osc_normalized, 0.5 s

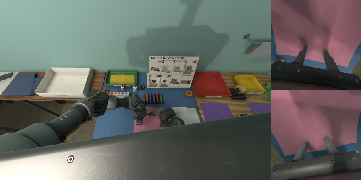R 278 -238 15, 0 0 -100, 98 -21 0, 52. L 315 -68 15, 0 0 -100, -98 21 0, 52. Camera 117 -10 845, 51 -7 -86, -14 -99 0

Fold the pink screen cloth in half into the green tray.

[0.000, 0.000, -0.028, 0.000, 0.012, -0.001, 0.24, -0.002, -0.003, -0.021, 0.002, 0.010, 0.000, 0.23]
